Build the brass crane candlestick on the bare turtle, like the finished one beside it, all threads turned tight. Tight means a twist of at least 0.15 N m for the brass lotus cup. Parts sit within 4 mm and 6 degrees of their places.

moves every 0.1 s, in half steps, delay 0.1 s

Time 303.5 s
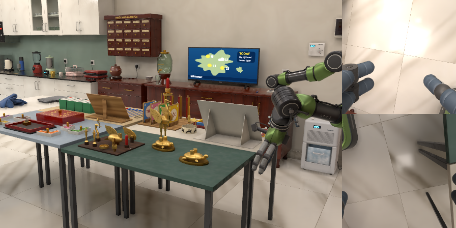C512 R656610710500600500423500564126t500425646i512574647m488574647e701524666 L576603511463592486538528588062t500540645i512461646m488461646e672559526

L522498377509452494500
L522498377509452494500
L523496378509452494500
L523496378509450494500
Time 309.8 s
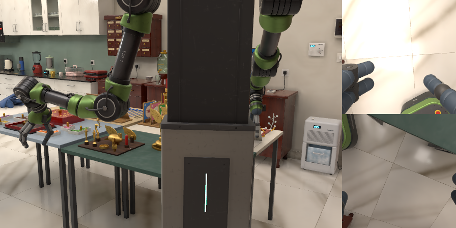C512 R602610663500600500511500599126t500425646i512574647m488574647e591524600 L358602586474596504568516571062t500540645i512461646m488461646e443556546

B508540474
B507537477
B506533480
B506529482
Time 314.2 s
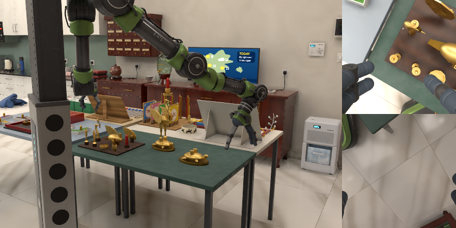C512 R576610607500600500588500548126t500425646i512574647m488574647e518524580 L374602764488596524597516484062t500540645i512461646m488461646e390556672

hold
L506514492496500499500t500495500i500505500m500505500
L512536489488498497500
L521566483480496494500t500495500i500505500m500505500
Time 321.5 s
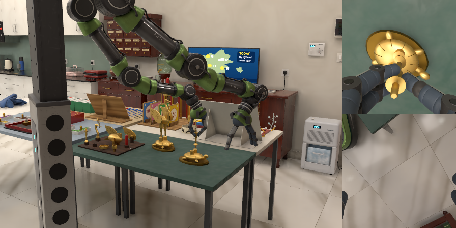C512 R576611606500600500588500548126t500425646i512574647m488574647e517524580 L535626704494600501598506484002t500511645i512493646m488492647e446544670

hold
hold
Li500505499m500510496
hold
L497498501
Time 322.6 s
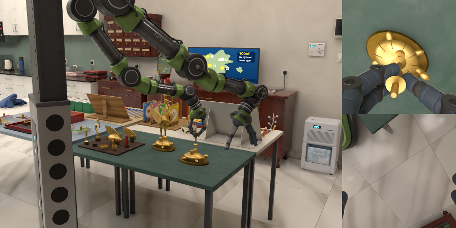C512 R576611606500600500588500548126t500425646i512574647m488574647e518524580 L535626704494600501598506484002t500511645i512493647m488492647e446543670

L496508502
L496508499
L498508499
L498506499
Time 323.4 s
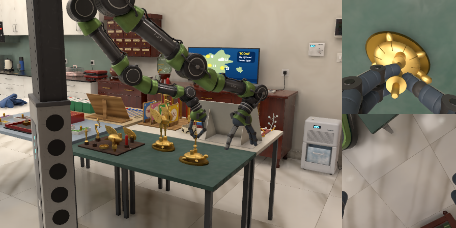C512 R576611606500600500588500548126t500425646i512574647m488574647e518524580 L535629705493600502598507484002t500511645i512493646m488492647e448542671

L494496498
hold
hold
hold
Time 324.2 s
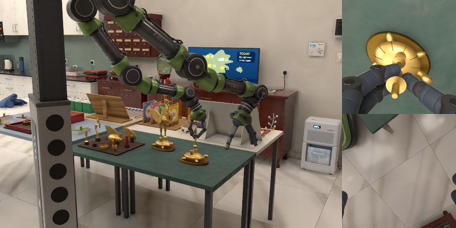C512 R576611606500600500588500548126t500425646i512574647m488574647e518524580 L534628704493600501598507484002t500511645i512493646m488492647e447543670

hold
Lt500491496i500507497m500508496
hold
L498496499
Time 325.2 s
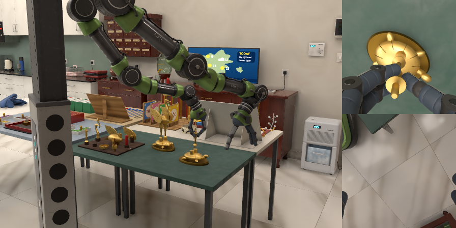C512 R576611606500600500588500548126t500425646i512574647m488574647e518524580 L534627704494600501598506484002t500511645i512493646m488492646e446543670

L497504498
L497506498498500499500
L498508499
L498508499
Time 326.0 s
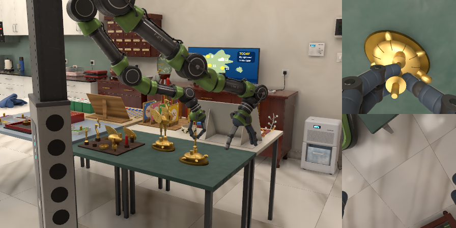C512 R576611606500600500588500548126t500425646i512574647m488574647e518524580 L534630704494600500598505484002t500511645i512493646m488492646e447542671

L498510499
L498510499
L496508499
L496504499
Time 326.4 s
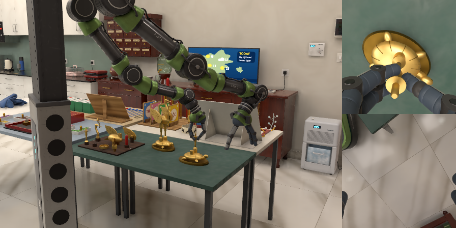C512 R576611606500600500588500548126t500425646i512574647m488574647e518524580 L534632704495600500598505484001t500511645i512493646m488492646e448541671

L496502499
hold
hold
hold
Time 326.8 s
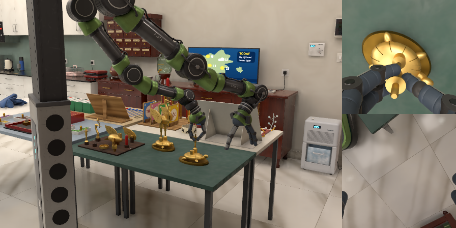C512 R576611606500600500588500548126t500425646i512574647m488574647e518524580 L534633704495600500598505483001t500510645i512493646m488492646e448541672

hold
Lt500496499i500503499m500504499
L497498498t500501500i500501500m500501500
Lt500502500i500499500m500499500
L497498498t500503500i500497500m500497500
Lt500503500i500496500m500496500
L498494499t500508500i500488500m500490500
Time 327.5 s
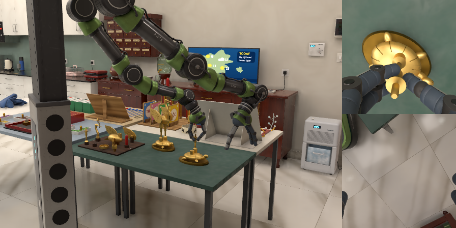C512 R576611606500600500588500548126t500425646i512574647m488574647e518524580 L534633704495600500598505484008t500514645i512491646m488488647e448541671

L498478499t500516500i500480499m500481499
L496458499t500517500i500479500m500481499
L490434500i500486501m500488500
L479416505t500505500
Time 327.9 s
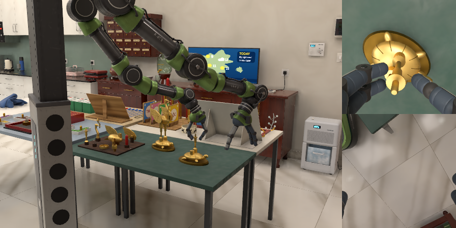C512 R576611606500600500588500548126t500425646i512574647m488574647e518524580 L534629704495600500598505483041t500529645i512472646m488471646e445544670

L453414516501496498500
L420420528499494497500
L390442536499490497500
L371460543498490499500
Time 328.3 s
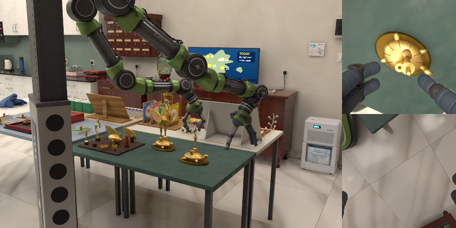C512 R576611606500600500588500548126t500425646i512574647m488574647e518524580 L526615707496600500599504485047t500532645i512469647m488469647e433551667

L362480541500490500500
L360492542500490500500
L360500542500490500500
L361504543499490502500
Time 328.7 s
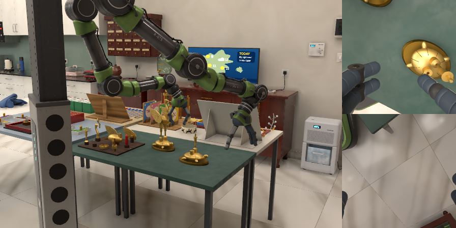C512 R576611606500600500588500548126t500425646i512574647m488574647e518524580 L504612715497600500600503491047t500532645i512469647m488469647e418556663

L363506544499490502500
L363508544501490503500
L363508547501490503500
L363508547501490503500
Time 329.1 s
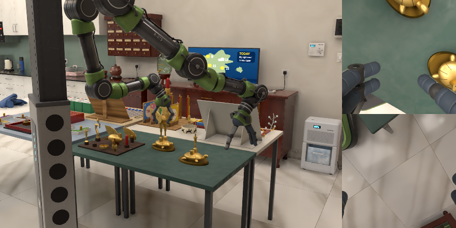C512 R576611606500600500588500548126t500425646i512574647m488574647e518524580 L482613723497600499600503497047t500532645i512469647m488469647e408559658

L364506550501490503500
L365506548501490503500
L364506550501490503500
L365506548499490502500
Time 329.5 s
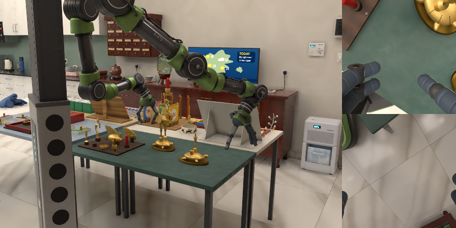C512 R576611606500600500588500548126t500425646i512574647m488574647e518524580 L459614731496600499600504503047t500532645i512469647m488469647e402559655

L364506550501490503500
L364506550501490503500
L364506550501490503500
L364506550501490503500
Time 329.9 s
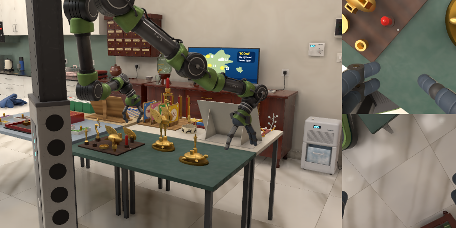C512 R576610606500600500588500548126t500425646i512574647m488574647e518524580 L437615740496600498600504509047t500532645i512469647m488469647e400559656

L366508551501490503500
L366506551501490503500
L365508548501490503500
L365508548502490501500
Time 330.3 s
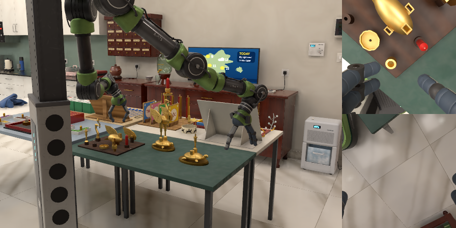C512 R576610606500600500588500548126t500425646i512574647m488574647e518524580 L412617751495600498599505515047t500532645i512469647m488469647e398559663

L365510548502490501500
L365512548502490501500
L365516548501490503500
L366520546501490503500
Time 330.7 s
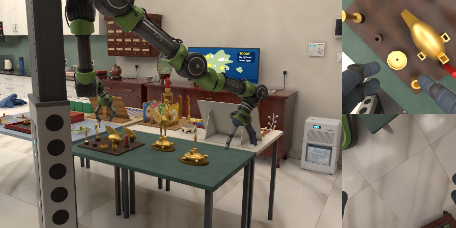C512 R576610606500600500588500548126t500425646i512574647m488574647e518524580 L393619758495600498598505520047t500532645i512469647m488469647e393556672

L372530545501490503500
L382538541502492501500
L410544528502494501500
L440542517
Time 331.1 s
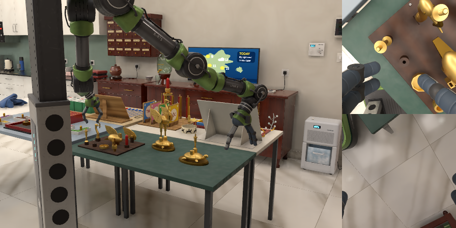C512 R576610606500600500588500548126t500425646i512574647m488574647e518524580 L372625766495600498597505525047t500532645i512469647m488469647e384551684

L471530507
hold
hold
L499498497
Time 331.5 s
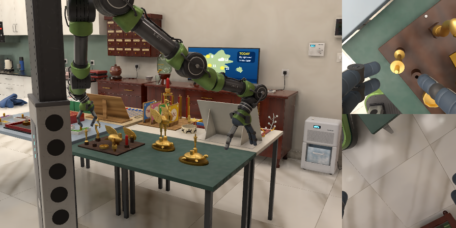C512 R576610606500600500588500548126t500425646i512574647m488574647e518524580 L367630768494600498596506526047t500532645i512469647m488469647e382549687

hold
hold
hold
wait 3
L501514496t500496501i500506500m500505500
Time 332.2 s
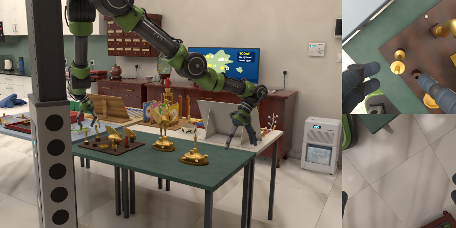C512 R576610606500600500588500548126t500425646i512574647m488574647e518524580 L367630768494600498596506526047t500532645i512469647m488469647e382550686

L499532497
L499548497t500495500i500506500m500505500
L498552499502498501500t500494500i500506500m500505500
L498548499t500494500i500506500m500505500
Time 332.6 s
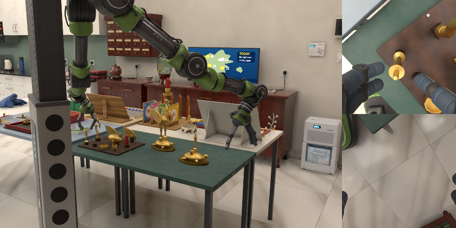C512 R576610606500600500588500548126t500425646i512574647m488574647e518524580 L367636768494600498596506526035t500527646i512475647m488475647e381548689

L499540497t500495500i500506500m500505500
L499524497t500494500i500506500m500505500
L499510497t500494500i500506500m500505500
Lt500494500i500506500m500505500
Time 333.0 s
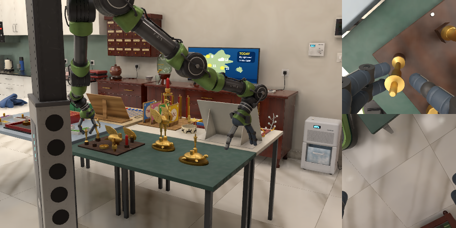C512 R576610606500600500588500548126t500425646i512574647m488574647e518524580 L367642768494600499596506527019t500518646i512483647m488481647e381547691

Lt500494500i500506500m500505500
Lt500494500i500506500m500505500
Lt500494500i500506500m500505500
Lt500494500i500506500m500505500
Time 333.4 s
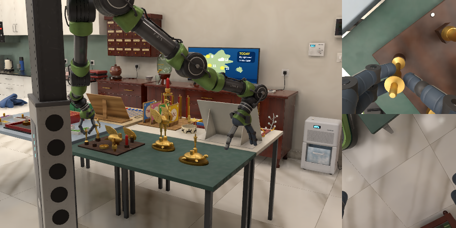C512 R576610606500600500588500548126t500425646i512574647m488574647e518524580 L367642768494600499596506527008t500512646i512489647m488486647e381547691

Lt500494500i500506500m500505500
Lt500497499i500503499m500502499
Lt500494497i500505497m500505498
Lt500491494i500507495m500507496
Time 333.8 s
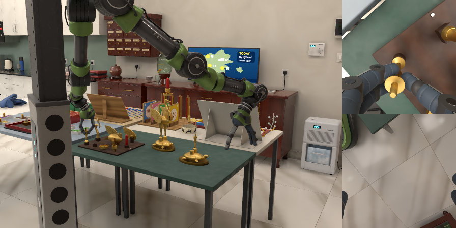C512 R576610606500600500588500548126t500425646i512574647m488574647e518524580 L367642768494600499596506527004t500510646i512492647m488487647e381547691

Lt500491495i500507496m500508496
Lt500490496i500506498m500509497
hold
Lm500509497
Lt500491496
hold
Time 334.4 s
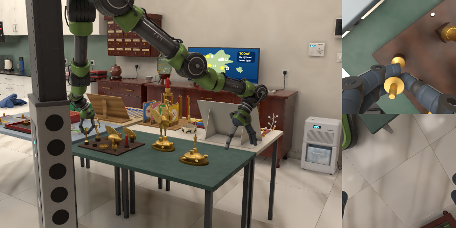C512 R576610606500600500588500548126t500425646i512574647m488574647e518524580 L367642768494600499596506527001t500509645i512494646m488488647e381547691

hold
L499480497
L502462497
L513442492500502500500
L529430486
L561432471500506500500
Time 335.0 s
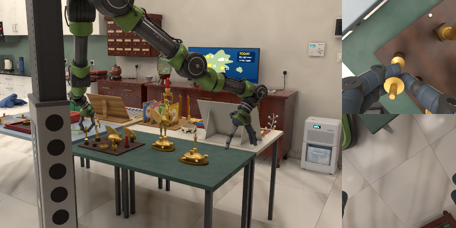C512 R576610607500600500588500548126t500425646i512574647m488574647e518524580 L368636768494600499596506527001t500509645i512494646m488488647e383550686

L590440460500508500500
L614454450498510499500
L624464447497508501500
L626474444497510501500i500504499m500510496
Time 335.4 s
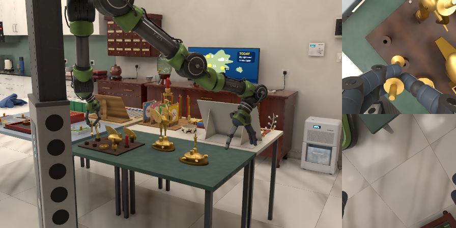C512 R576610606500600500588500548126t500425646i512574647m488574647e518524580 L383626761494600499597506522000t500508645i512495646m488488647e391556674

L626480444498510499500
L627484442498510499500
L629484443498510499500
L629486443500510500500
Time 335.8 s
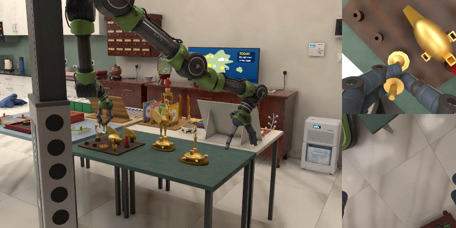C512 R576610606500600500588500548126t500425646i512574647m488574647e518524580 L406623751493600498598507516000t500508645i512495646m488488647e397558663

L628488445500510500500
L627488442499510497500
L626488444499510497500
L627488442499510497500
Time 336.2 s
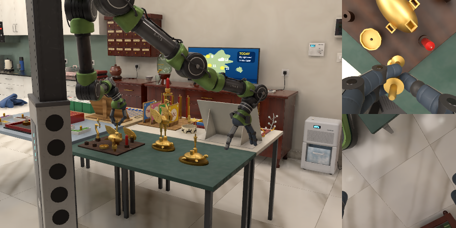C512 R576611606500600500588500548126t500425646i512574647m488574647e518524580 L425621743492600498599508511000t500508645i512495646m488488647e399560655

L627490442498510499500
L627490442498510499500
L627490442498510499500
L626490444499510497500
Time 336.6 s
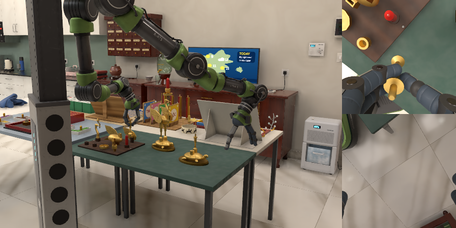C512 R576610606500600500588500548126t500425646i512574647m488574647e518524580 L446620733492600498600508505000t500508645i512495646m488488647e401560653

L627490442499510497500
L626490444501510498500
L627490442501510498500
L627490442501510498500
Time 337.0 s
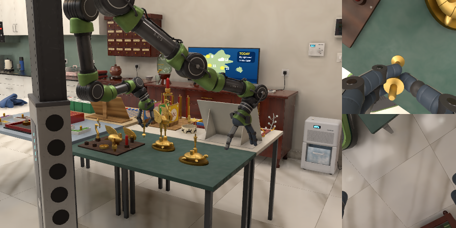C512 R576611606500600500588500548126t500425646i512574647m488574647e518524580 L467618723492600499600508500000t500508645i512495646m488488647e404559654

L626490441499510497500i500503498m500511495
L627492442499510497500
L627492442499508497500
L627494442499508497500
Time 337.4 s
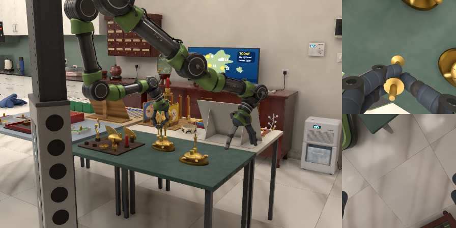C512 R576611606500600500588500548126t500425646i512574647m488574647e518524580 L491617712493600499600507493000t500508645i512495646m488488646e411558658

L626498444501508498500
L626504444501510498500
L626510448501510498500
L622522453501508498500
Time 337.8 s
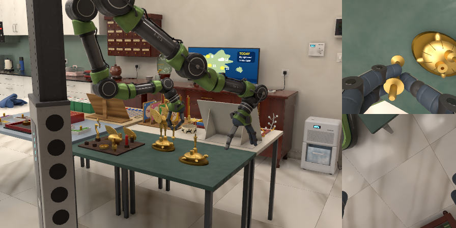C512 R576611606500600500588500548126t500425646i512574647m488574647e518524580 L512618703493600500599507488000t500508645i512495646m488488646e424555661

L612532461502506497500
L585540471i500502500
L556540482499504497500
L526528491499502497500
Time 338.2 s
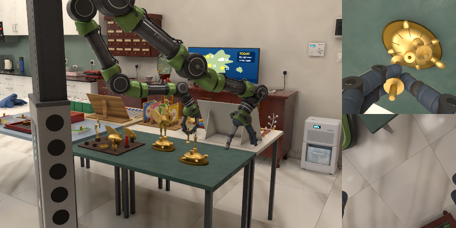C512 R576611606500600500588500548126t500425646i512574647m488574647e518524580 L528623697493600501599507486000t500508645i512494646m488488646e437550664

L508514498
hold
hold
hold
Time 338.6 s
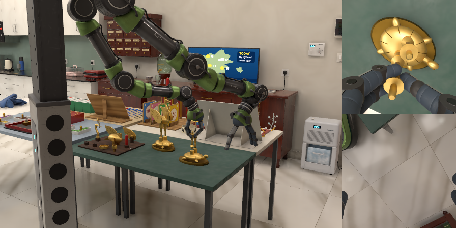C512 R576611606500600500588500548126t500425646i512574647m488574647e518524580 L530626697494600501599506485000t500508645i512494646m488488646e439549664

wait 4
L497498501
hold
hold
hold
L497500501497500501500
L499502502494500498500
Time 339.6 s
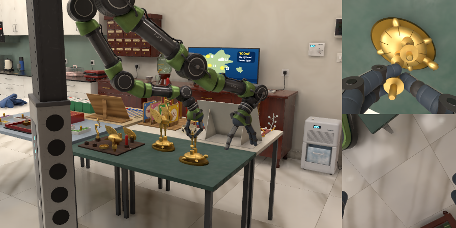C512 R576611606500600500588500548126t500425646i512574647m488574647e518524580 L530626697494600501599506485000t500508645i512494646m488488646e439549665

L499506502491500499500
L499508502
L498508499
L498508499
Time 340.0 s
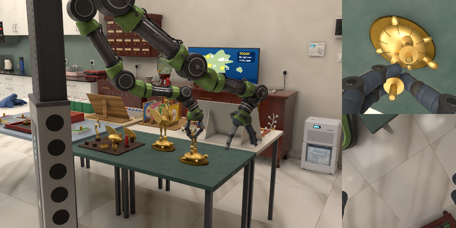C512 R576611606500600500588500548126t500425646i512574647m488574647e518524580 L530628697495600497599505485000t500508645i512494646m488488646e440548666

L498508499
L498508499
L498508499
L497510498
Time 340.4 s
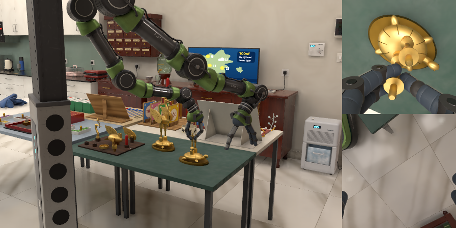C512 R576611606500600500588500548126t500425646i512574647m488574647e518524580 L530630697495600497599505485000t500508645i512494646m488488646e441547666

L498510499
L498510499
L497508501
L497510501
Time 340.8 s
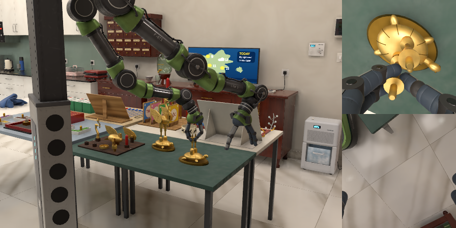C512 R576611606500600500588500548126t500425646i512574647m488574647e518524580 L530632697495600497599505485000t500508645i512494646m488488646e441547667

hold
L498504499
hold
hold
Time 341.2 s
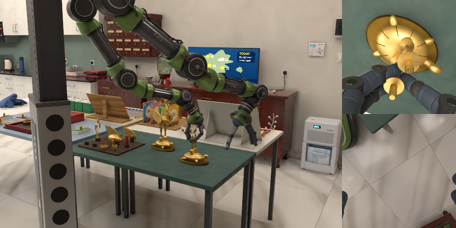C512 R576611606500600500588500548126t500425646i512574647m488574647e518524580 L530633697495600497599505485000t500508645i512494646m488488646e442546667

hold
Lt500494498m500508497
L497498498t500498499i500501500m500503499
Lt500501500i500499500m500499500
Lt500502500i500498500m500498500
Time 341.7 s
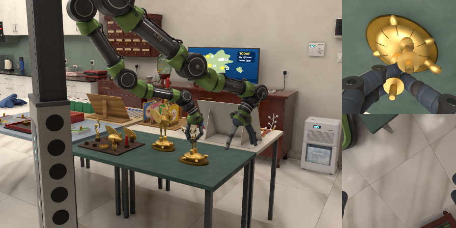C512 R576611606500600500588500548126t500425646i512574647m488574647e518524580 L530633697495600497599505485001t500509645i512494647m488487646e442547667

Lt500503500i500496500m500497500
L497496501t500504500i500495500m500496500
L497480501t500512500i500482500m500488500
L497460501t500520501i500474500m500479500
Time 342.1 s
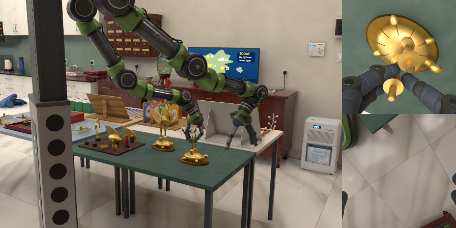C512 R576611606500600500588500548126t500425646i512574647m488574647e518524580 L530632697495600497599505485014t500515645i512488646m488481647e441547667

L492438502t500525500i500474500m500475500
L484424506500496500500t500527500i500473500m500474500
L453424519500488500500t500528500i500473500m500474500
L423434534501480498500t500525500i500475500m500477500
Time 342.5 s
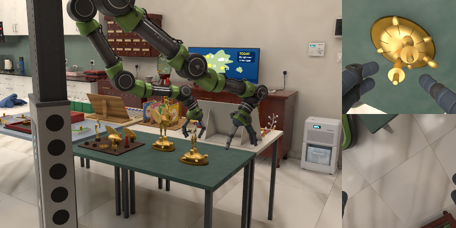C512 R576611606500600500588500548126t500425646i512574647m488574647e518524580 L528621698495600497599505487078t500547646i512454647m488450647e436550665

L394454548501474498500m500487499
L379472555501470498500m500495499
L373486558500468500500
L373496558500468500500
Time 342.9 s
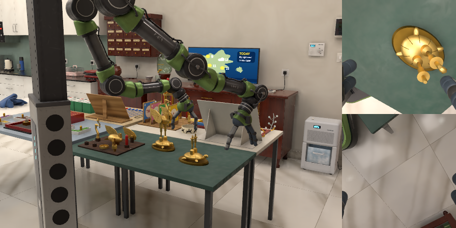C512 R576611606500600500588500548126t500425646i512574647m488574647e518524580 L510615707497600496600503503108t500563646i512439647m488438647e421556661

L374502559502468501500
L375508558502468501500
L373510558502468501500
L373512558503468499500
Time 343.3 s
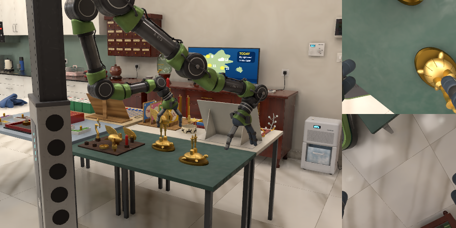C512 R576611606500600500588500548126t500425646i512574647m488574647e518524580 L490616718498600496598503521108t500563646i512438647m488438647e410559657

L374512559503468499500
L376514560502468501500
L379514563502466501500
L378516564502466501500
